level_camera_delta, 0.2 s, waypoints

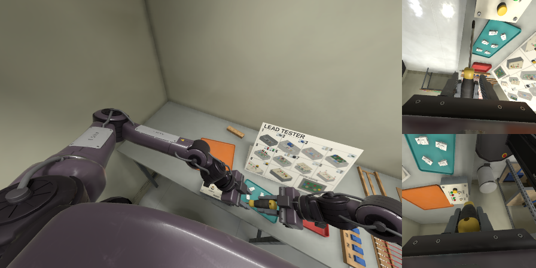R 226 553 115, -61 76 23, -35 0 -94, 33. L 177 555 133, 67 70 -24, 34 0 94, 44. Base. Head 20 50. Camera 755, 0 77 64, 100 0 0

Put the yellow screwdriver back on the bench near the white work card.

R500500500500500500468 L513514496 B500500500
